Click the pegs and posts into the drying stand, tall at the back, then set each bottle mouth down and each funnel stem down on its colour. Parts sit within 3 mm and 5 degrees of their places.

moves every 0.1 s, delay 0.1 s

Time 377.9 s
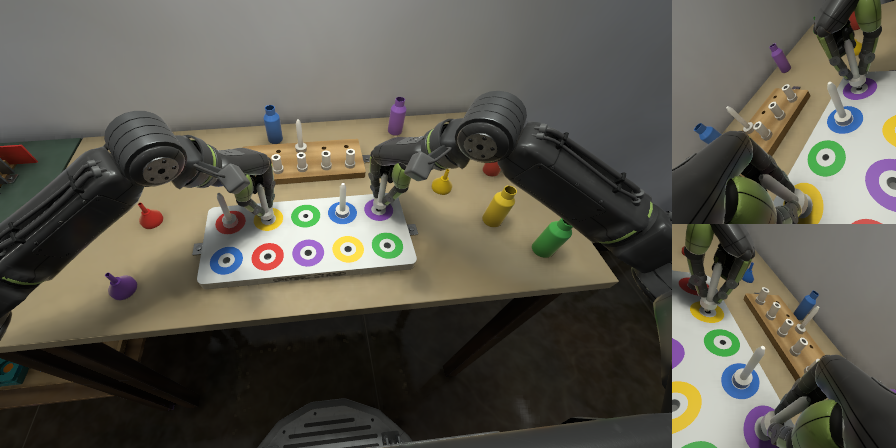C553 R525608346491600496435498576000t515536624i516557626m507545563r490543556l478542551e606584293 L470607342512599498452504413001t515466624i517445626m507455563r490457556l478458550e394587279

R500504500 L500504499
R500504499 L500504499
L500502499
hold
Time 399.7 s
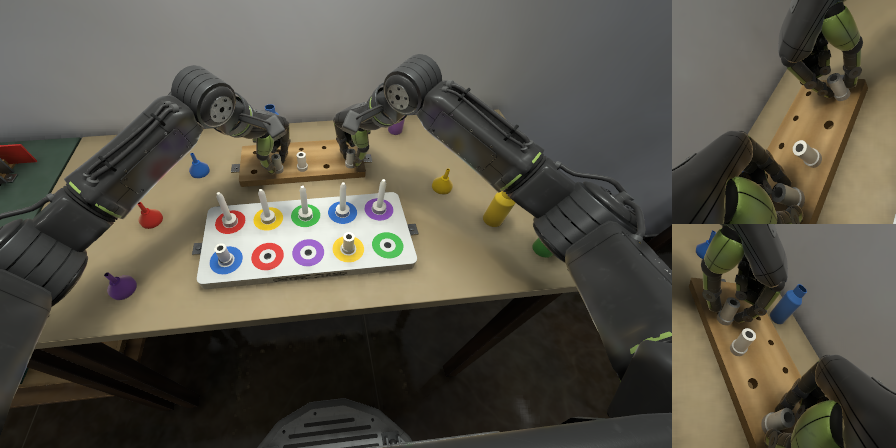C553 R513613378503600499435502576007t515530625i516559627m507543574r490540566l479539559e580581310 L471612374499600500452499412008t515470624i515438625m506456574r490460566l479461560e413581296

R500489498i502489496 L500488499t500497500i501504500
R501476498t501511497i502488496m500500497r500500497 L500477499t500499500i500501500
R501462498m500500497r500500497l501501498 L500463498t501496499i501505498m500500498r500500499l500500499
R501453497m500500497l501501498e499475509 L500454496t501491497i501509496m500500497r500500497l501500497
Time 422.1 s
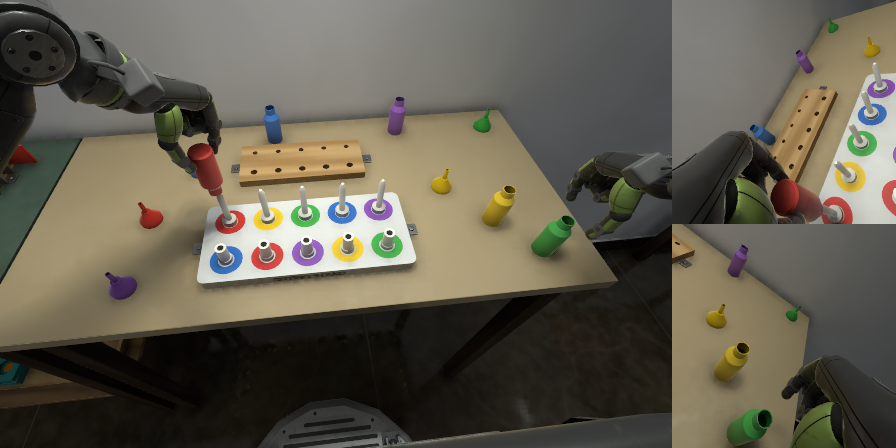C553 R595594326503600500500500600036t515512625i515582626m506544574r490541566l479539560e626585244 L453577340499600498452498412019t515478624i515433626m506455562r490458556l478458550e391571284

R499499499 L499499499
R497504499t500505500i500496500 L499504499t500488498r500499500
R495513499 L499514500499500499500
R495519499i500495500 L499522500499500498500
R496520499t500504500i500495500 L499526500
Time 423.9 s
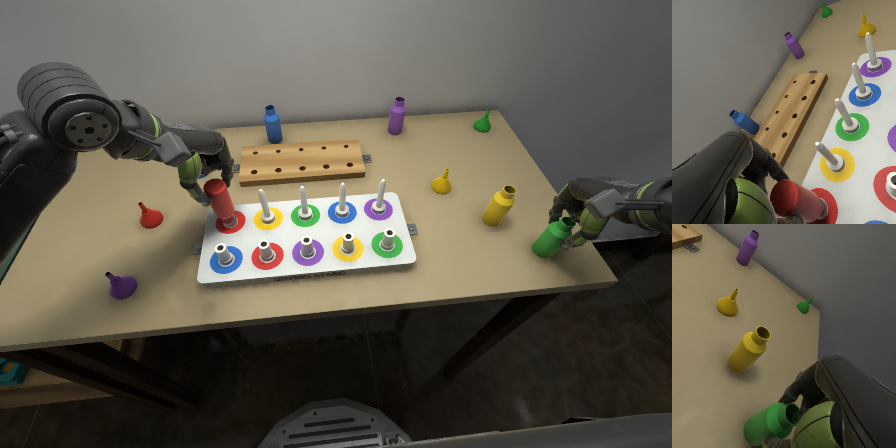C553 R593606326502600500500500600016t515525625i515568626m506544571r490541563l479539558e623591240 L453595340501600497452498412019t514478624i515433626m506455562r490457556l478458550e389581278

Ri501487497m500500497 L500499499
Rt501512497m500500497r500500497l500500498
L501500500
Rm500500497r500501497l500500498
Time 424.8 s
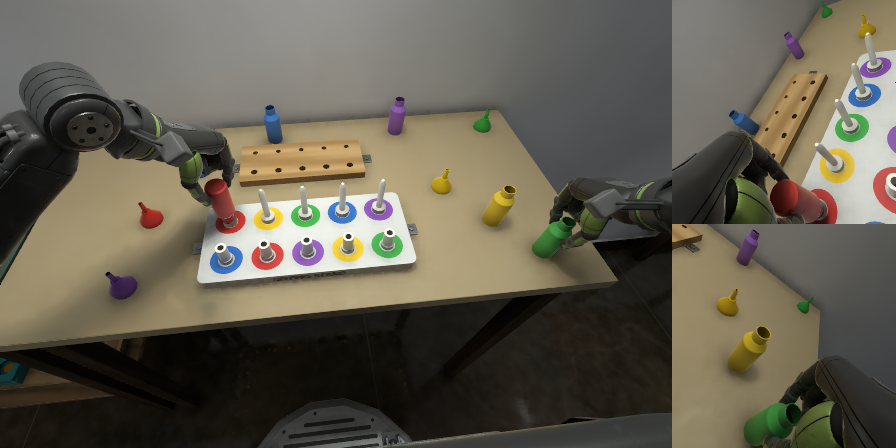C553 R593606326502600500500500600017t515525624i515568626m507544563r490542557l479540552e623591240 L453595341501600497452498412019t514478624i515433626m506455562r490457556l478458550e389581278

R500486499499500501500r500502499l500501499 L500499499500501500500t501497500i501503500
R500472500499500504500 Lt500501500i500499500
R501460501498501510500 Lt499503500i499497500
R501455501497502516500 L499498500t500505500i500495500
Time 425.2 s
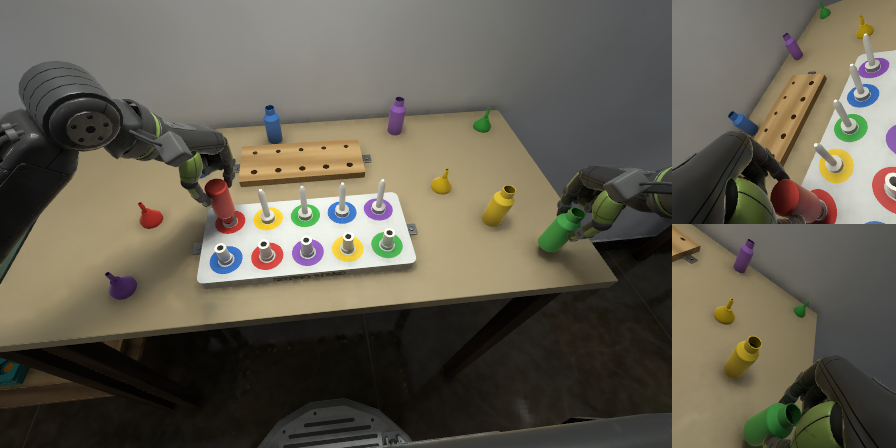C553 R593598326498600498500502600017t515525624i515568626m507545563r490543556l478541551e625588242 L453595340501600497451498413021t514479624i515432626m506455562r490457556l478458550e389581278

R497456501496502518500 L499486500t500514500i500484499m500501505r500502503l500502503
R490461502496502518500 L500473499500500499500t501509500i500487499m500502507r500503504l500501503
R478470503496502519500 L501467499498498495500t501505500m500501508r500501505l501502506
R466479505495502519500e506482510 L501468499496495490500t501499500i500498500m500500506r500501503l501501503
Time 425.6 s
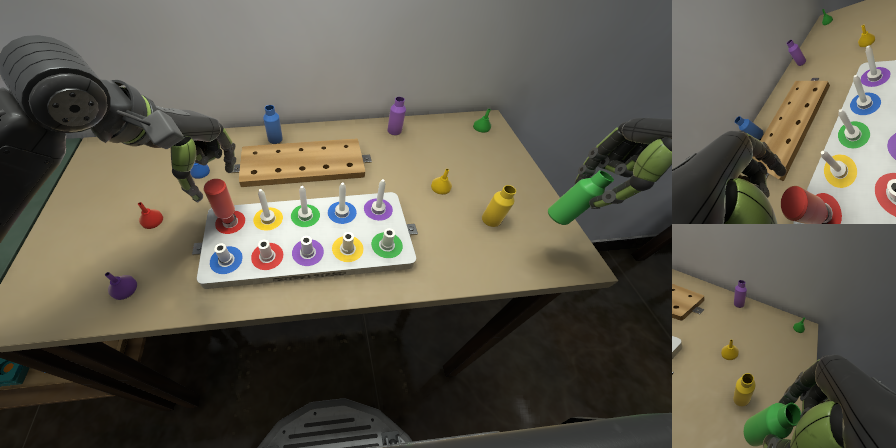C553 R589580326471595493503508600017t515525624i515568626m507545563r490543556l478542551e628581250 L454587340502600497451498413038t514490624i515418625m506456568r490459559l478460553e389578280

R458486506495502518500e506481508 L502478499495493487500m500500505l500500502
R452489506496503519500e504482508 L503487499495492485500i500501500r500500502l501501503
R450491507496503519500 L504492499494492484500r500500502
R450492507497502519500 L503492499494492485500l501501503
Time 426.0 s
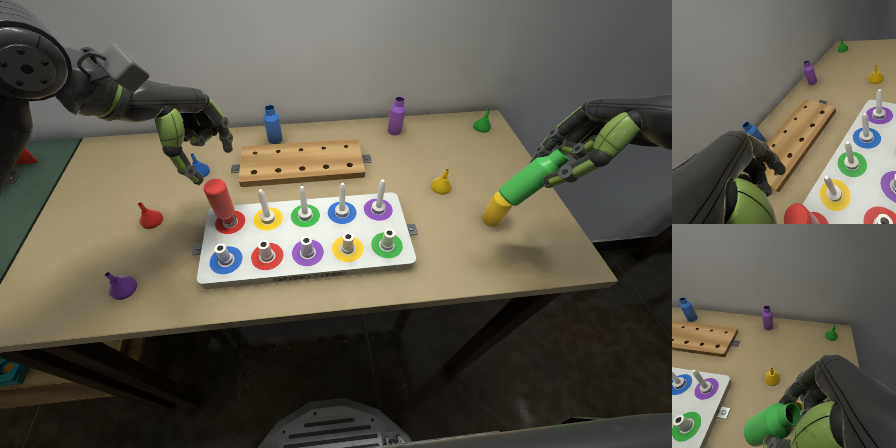C553 R570575329445583489504516599017t515525624i515568626m507545563r490543556l478542551e630572254 L456579340523597490461500408037t515489624i515418625m506457574r490459562l479461557e390577281

R453492506497501517500e504476508 L503493498495493486500r500500502
R458493504497502516500e499490513 L503494498495494487500r500500502
R458493505497502516500e492517522 L503494498495494487500r500500502
R453493506497502517500e483534532 L504493498494493486500
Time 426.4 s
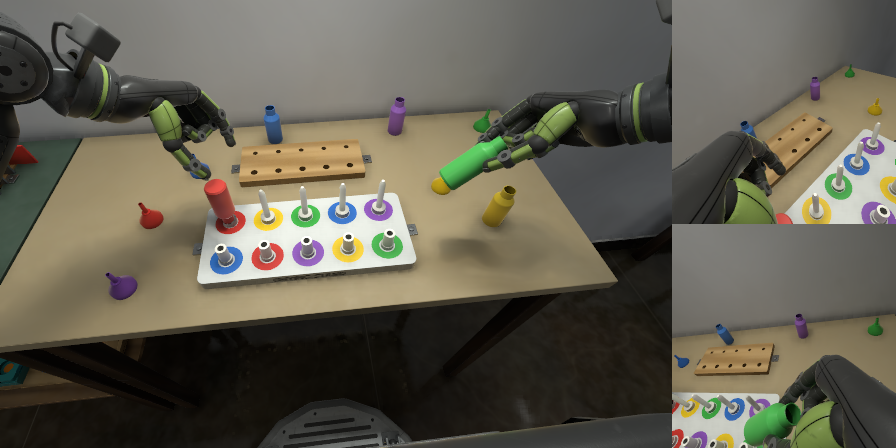C553 R550572332426566487503522597017t515525624i515568626m507545563r490543556l478542551e631564259 L459576340544589486471499404036t515489624i515418625m506457574r490460565l479461559e390580279

R450492506496502518500 L504493499494492485500
R449493505496502519500 L504493498494492484500
R449493504496502519500 L504493497494492484500
R450493504496502518500 L505493497494492485500
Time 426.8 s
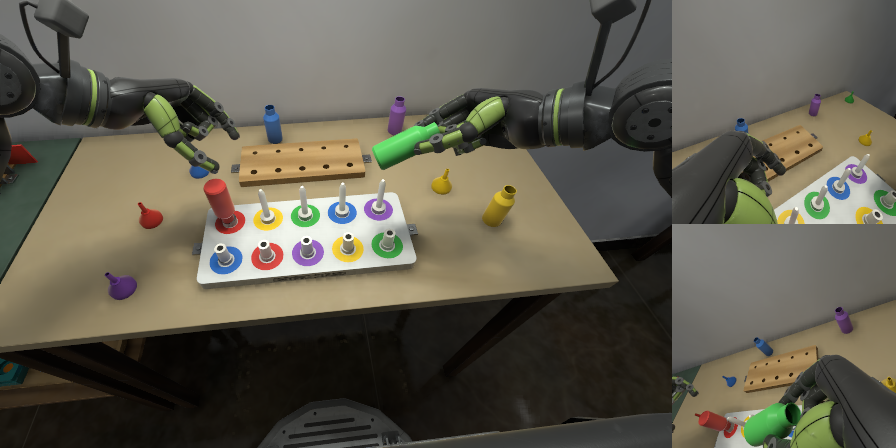C553 R528568336410542487499528596017t515525624i515568626m507545563r490543556l478542551e622579273 L462572339565574485482496402036t515489624i515418625m506457574r490460566l479461559e389584276

R450493505496503518500 L505493498494492485500
R451493505496503519500 L505493498494492484500
R454493504496502517500 L506493497494492484500
R462495503497502514500 L506494497494492485500
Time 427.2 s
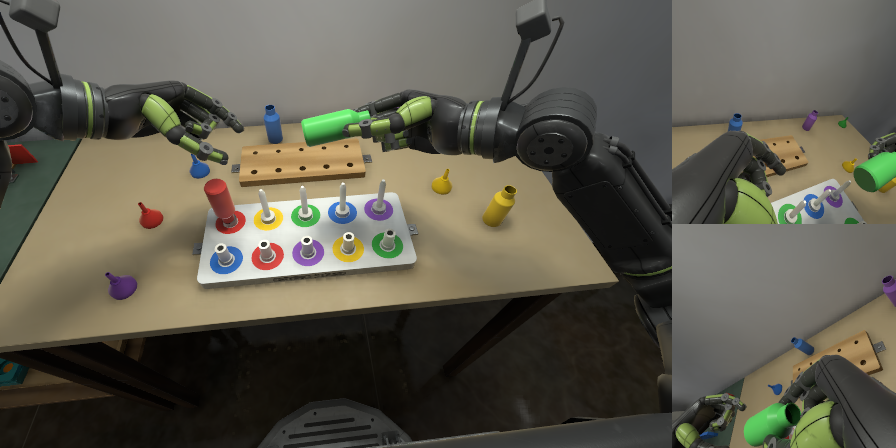C553 R505565339402515489494533594017t515525624i515568626m507545563r490543556l478542551e607592284 L465569339582555488493489401036t515489624i515418625m506457574r490460566l479461559e390589272

R474496502498502510500 L506494497494492485500
R489498500 L507493496494492484500
L507493497494492484500
L507493497494492485500
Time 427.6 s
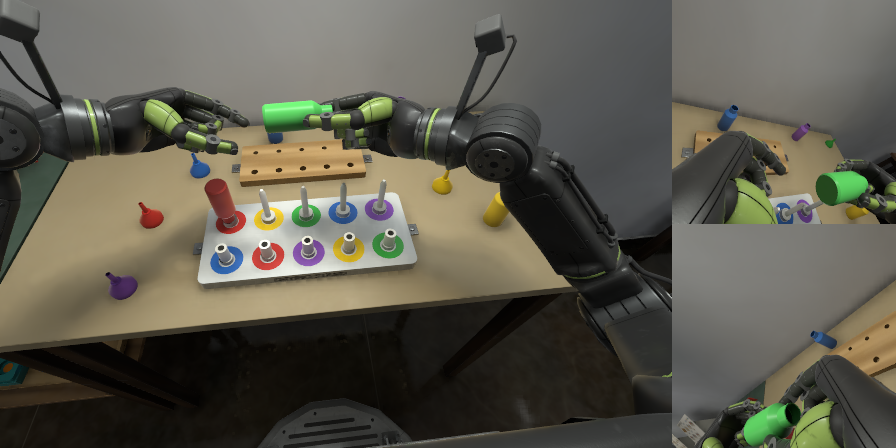C553 R496563340400503490492535593017t515525624i515568626m507545563r490543556l478542551e596600288 L468566338594533495502480402036t515489624i515418625m506457574r490460566l479461559e391595268

L507494497494492485500
L507494497494492484500e512518492
L507494497495492486500
R501499500500500501500 L506495497496493488500
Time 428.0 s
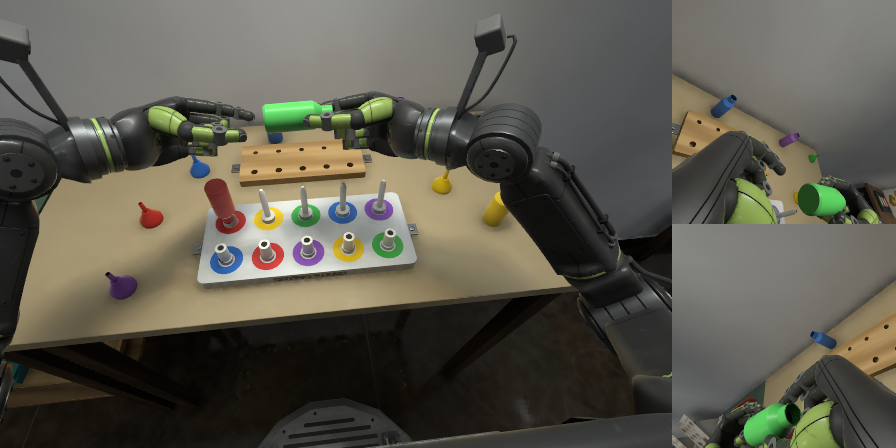C553 R496563340400503491492535593017t515525624i515568626m507545563r490543556l478542551e596600288 L471562337599510505508470405036t515489624i515418625m506457574r490460566l479461559e395602264

L504496498497496492500
R500499499t499512497
L500499499500500499500
L500499499
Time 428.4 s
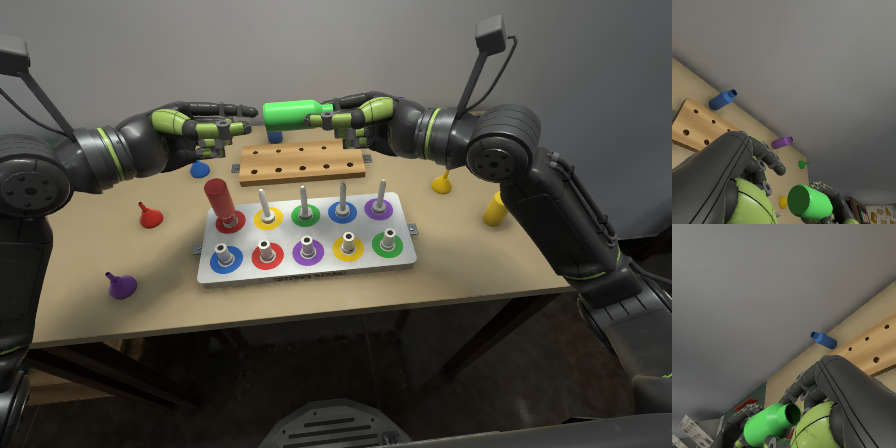C553 R496563340400502491492535593017t514525624i515568626m507545563r490543556l478542551e596600288 L472561337600501510510466406036t515489624i515418625m506457574r490460566l479461559e398605262

hold
Rt502512498
hold
R501499499 L501499499
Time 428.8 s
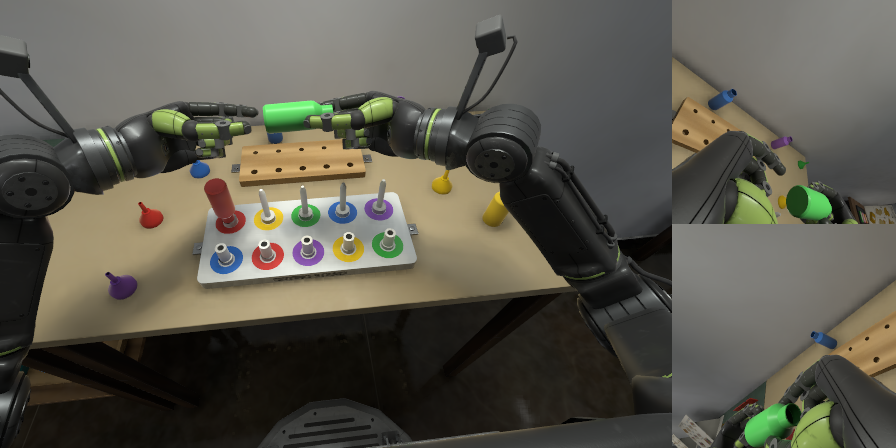C553 R496563340400502491492535593017t514525624i515568626m507545563r490543556l478542551e596600288 L472561337600500510509466406036t515489624i515418625m506457574r490460566l479461559e398606262

L502499499
R501500499
hold
hold
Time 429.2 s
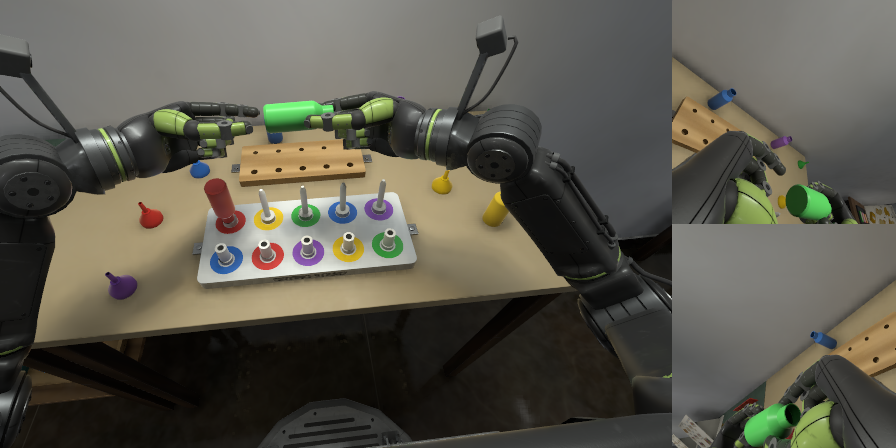C553 R496564340400502491492535593017t514524625i515568626m507545563r490543556l478542551e596600288 L473561337600500510509466406036t515489624i515418625m506457574r490460566l479461559e398606262

L506500499500498500500t500496500i500505500
L513501500500497499500t500495500
L516501501i500505500
Rt502513497 L515500501500499500500t500496500i500505500
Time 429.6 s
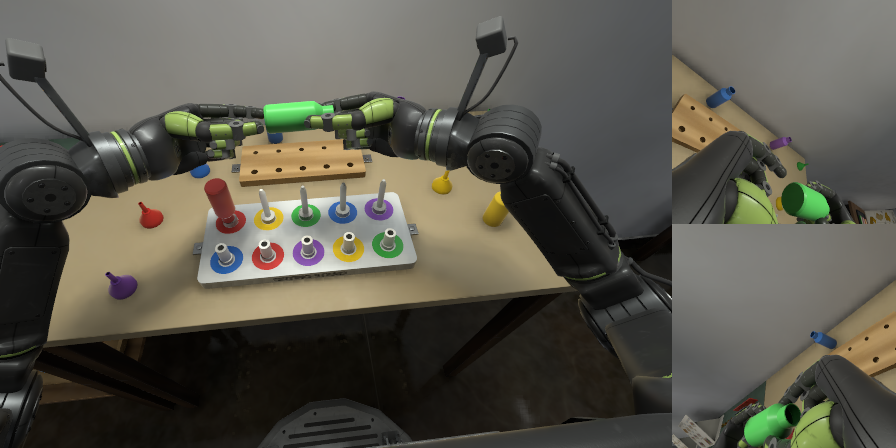C553 R496564340400502491492535593017t514524625i515568626m507545563r490543556l478542551e596601288 L476561338599500512511466407031t515485624i515422625m506457574r490460566l479461559e400607263

L513499500t500496500
L510499500t500496500i500504500
Lt500496500i500504500
Lt499496500i500504500
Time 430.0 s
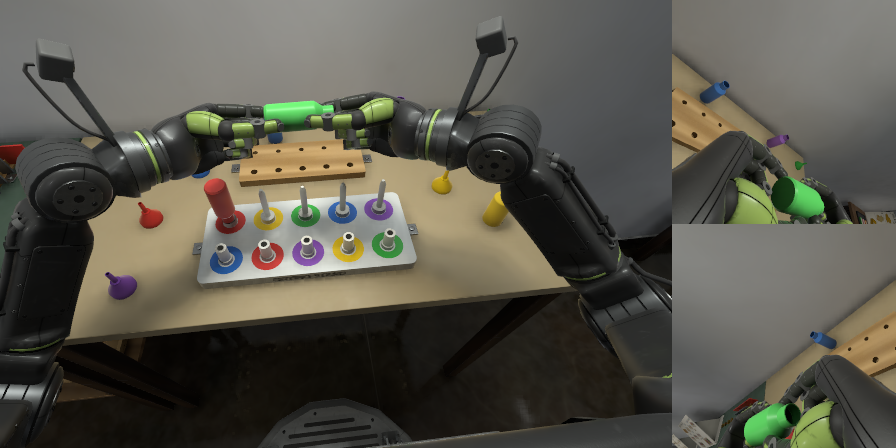C553 R496564340400502491492535593017t515525625i515568626m507545563r490543556l478542551e596600288 L481562338599500513512466407024t515481624i515427625m506457574r490460566l479461559e404608266

Lt499496500i500504500
Lt500496500i500504500
Lt500495500i500504500
Lt500495500i500499500
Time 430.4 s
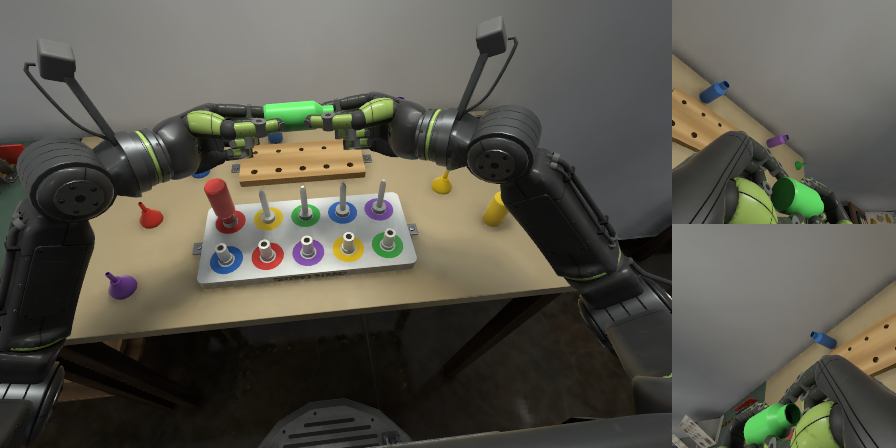C553 R496564340400502490492535593017t515525625i515568626m507545563r490543556l478542551e596601288 L481562338599500513512466407018t515477625i515430625m507457574r490460566l479461559e404608266

Lt500498499i500503499
Lt501494498i501508498m500500499r500500499l500499499
Rt501510498i502490498 Lt501491497i502513497m500500497r500500497l500500497
Rt500503499i500497499 L500500499t501489498
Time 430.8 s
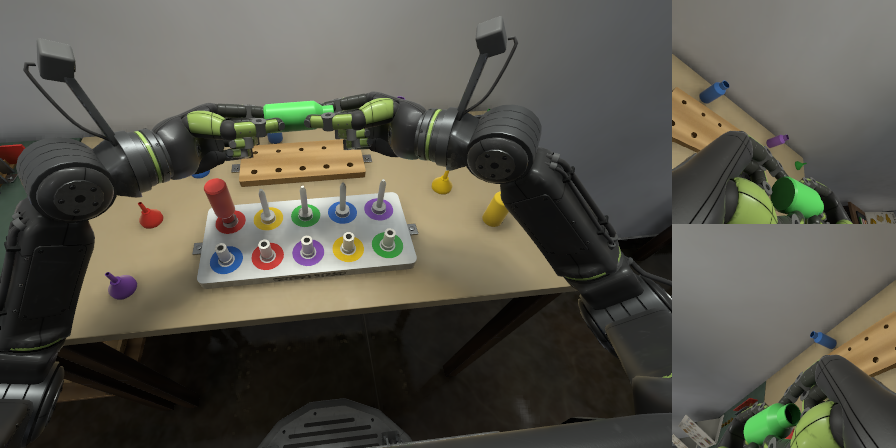C553 R496564340400502491492535593017t515525625i515568626m507545563r490543556l478542551e596601288 L481562338599500513512466407016t515475624i515431625m507457573r490460565l479461559e404608266

R503500499t500499500i500501500 Lm500500497r500500497l501500497
R513501501500500499500t500497500i500503500 L495500499501502503500m500500497r500500497l501499497
R526501502501500498500t500495500i500505500 L491500499502503506500m500500497
R534502502502500493500t500487500i500514500m500499505r500498504l500500503 L494500500504505510500m500500497r500500497l500500498
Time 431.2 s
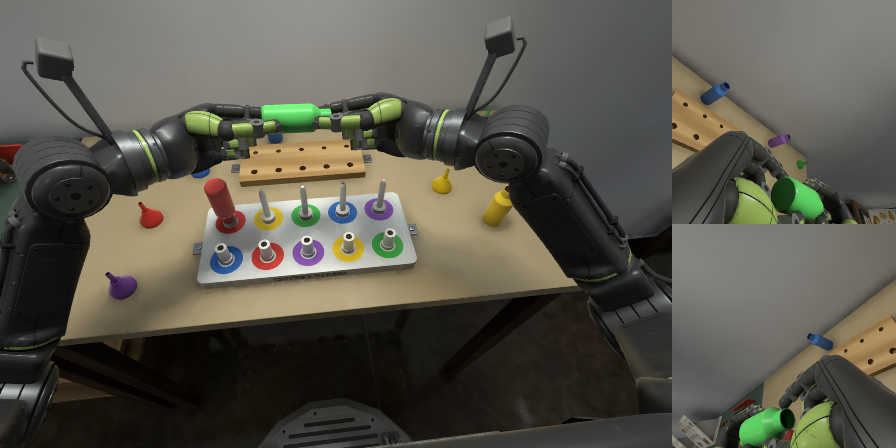C553 R500564341401503490492535593020t515523625i515570626m507545563r490543556l478542551e598600287 L480562338599503511511467406016t515475624i516432625m507456569r491460561l479461555e403607266

R538503502503499487500t500490500i500512500m500498507l500499503 L500500502505507514500m500500497r500500497l500500498
R536504502503498484500i500508500m500499509r500498507l501498506 L503500502506508516500
R532504501504498483500m500500506r500499504l500499503 L504500502506508515500m500500497r499499498l500499498
R530505500504498483500m500501504l500500503 L504500502506508515500
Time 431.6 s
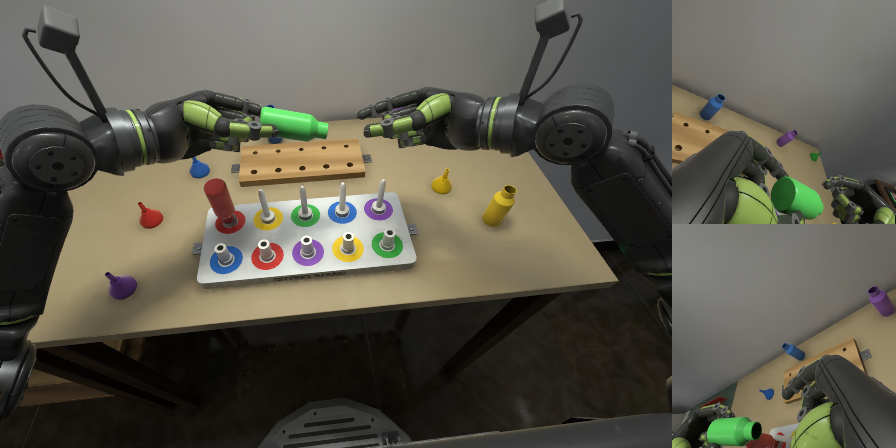C553 R516567341403523489497532595036t514512625i515582626m507543571r490541561l478540556e611590281 L480563339597523502507477403016t515475624i516432625m507456566r491460558l479460553e398600271

R529505500504498483500m500501502r500500502l500500502 L503500501506507516500
R530505500504498482500i500499500 L503500501506507516500m500499498r500499499l500499499
R530505500504498482500m500500501r500500502 L504500502506508515500
R529505500504498482500r500500502l501500501 L504500502505508515500
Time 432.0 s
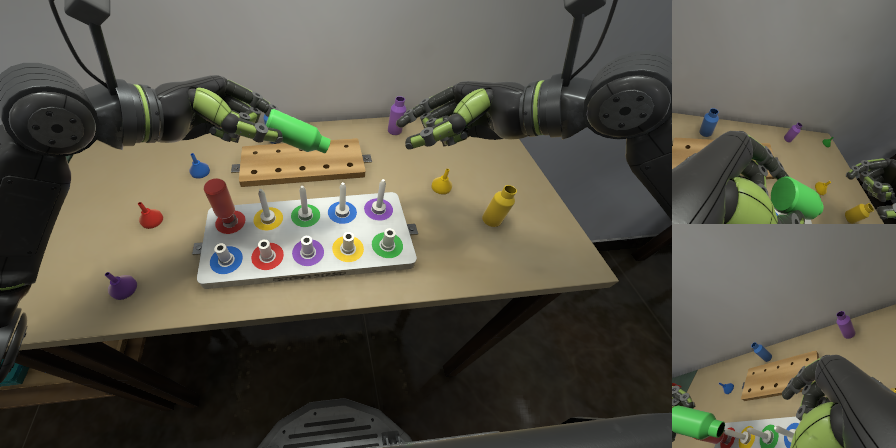C553 R530570341413548488502527596037t515512625i515582626m507544573r490541564l478540558e619580278 L481565340589545494500486401016t515475624i516432625m507456563r490459557l478459551e397593278

R529506501504498482500 L504500501505508515500m500499500r500499499l500499500
R529505501503499483500 L504500501506507515500
R529505500503499483500r500499501l500499501 L504500501506507515500
R528506499504498482500 L504500501506508515500
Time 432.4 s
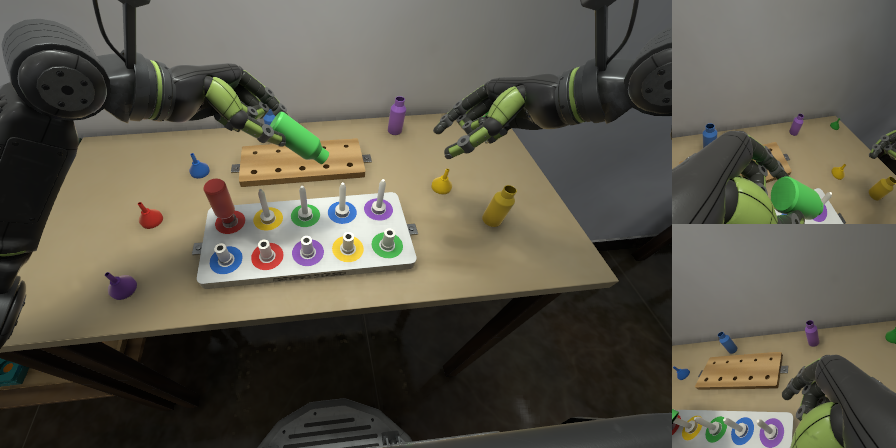C553 R544574342429570489506522597036t515512625i515582626m507544574r490541565l479540559e623573275 L483566341575565489491494401017t515475624i516432625m507455563r490458556l478458551e399585285

R528507500504498482500 L504500501506508515500
R528506500504498483500 L504500501506507515500
R528506500504498482500 L504500501506507516500
R528506500504498482500 L505501500506508515500
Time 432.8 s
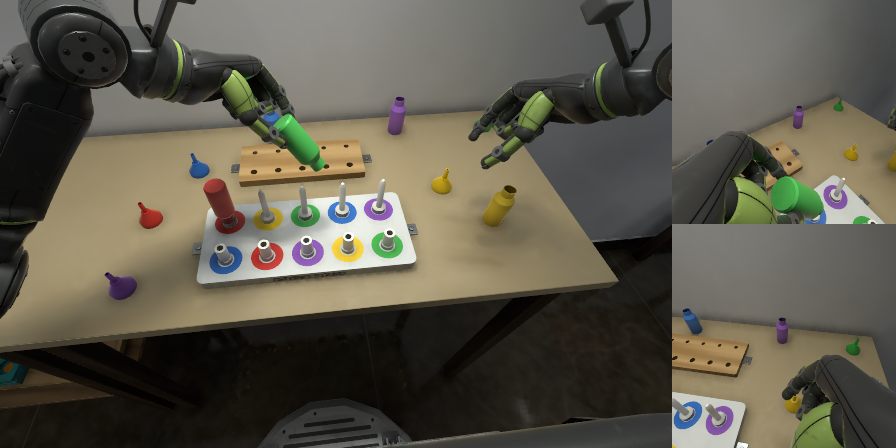C553 R558577342451587491507514599036t515512625i515582626m507544574r490540566l479539560e626567272 L484567342556582487480499402017t515475624i516432625m507455563r490457556l478458551e401578291

R528507500504498483500 L505501500506508515500
R527508499504498483500 L504501501506507515500
R525510499504499482500 L504501501506507515500
R519517499504499482500 L504501500506508515500
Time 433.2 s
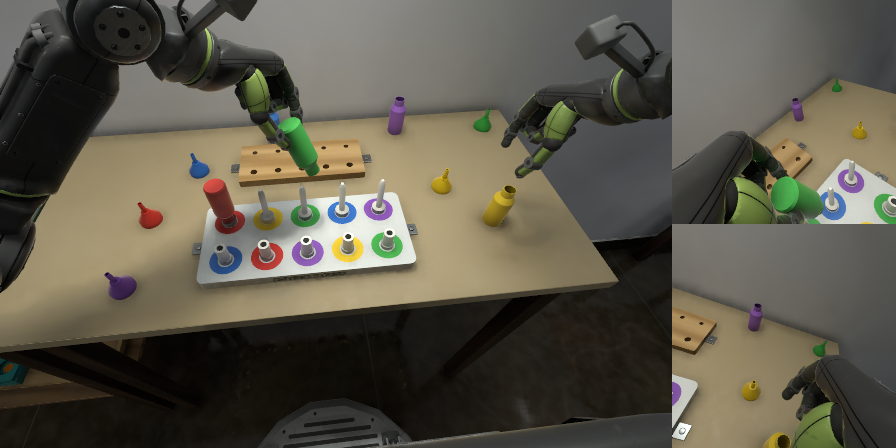C553 R572581342476597495507507599036t515512625i515582626m507544574r490540566l479539560e628563268 L485569342534594490468501405017t515475624i516432625m507455563r490457556l478458551e405570296

R512524499504498483500 L504502500506508515500
R505526499503498486500 L504505500506507514500
R500523498502499489500 L504509500505507514500
R498514498 L502514499504506512500
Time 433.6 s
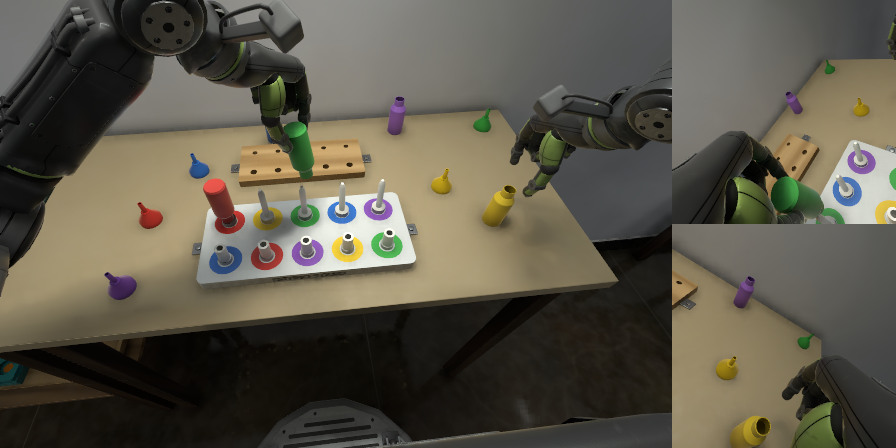C553 R578592342499600498505502600036t515512625i515582626m507544574r490540566l479539560e629563266 L487571343511599496457501410017t515475624i516432625m507455563r490457556l478458551e410565300

R499503499501500498500 L501516498504504509500
R499499499 L500511498502502504500
L499503499501501501500t502489498
L499499499
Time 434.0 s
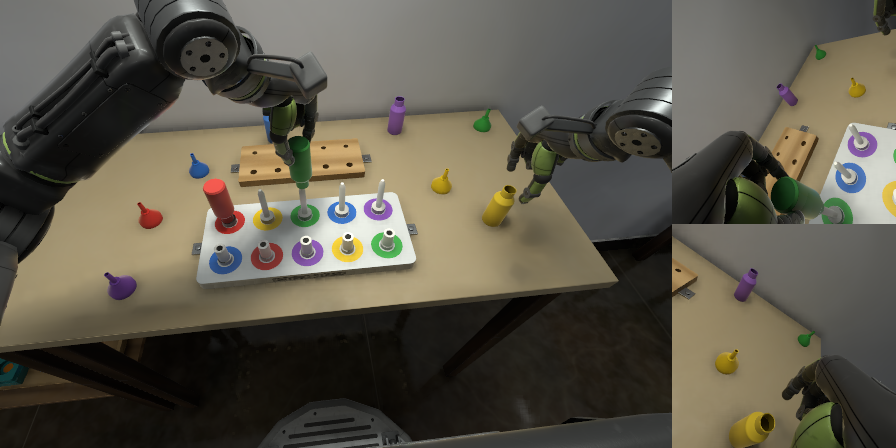C553 R578594342503600500505500600036t515512625i515582626m507544574r490540566l479539560e629564266 L487577343500600500452499412017t515475624i516432625m507455563r490457556l478458551e411565301

hold
hold
hold
L498498499
R498499499
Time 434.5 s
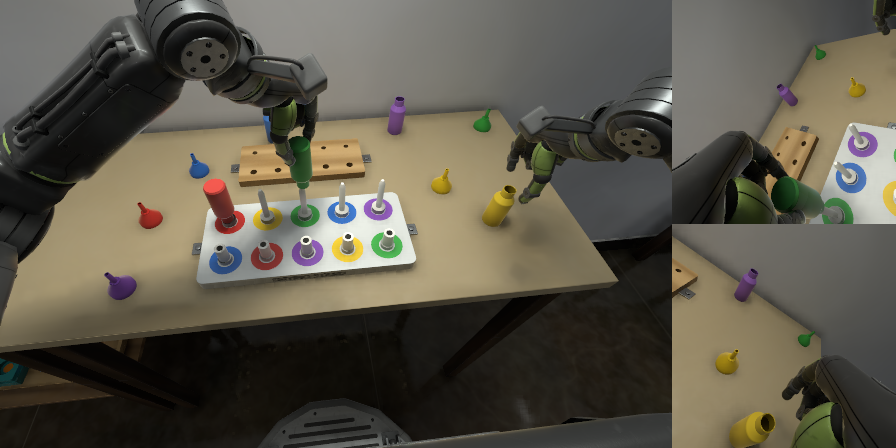C553 R578594342503600499505500600036t515512625i515582626m507544574r490540566l479539560e629564266 L487577343500600500452500412017t516475624i516431625m507455563r490457556l478458551e411565301

hold
R499498499
hold
hold
R499508498t500505500i500495500 L498509499499500501500
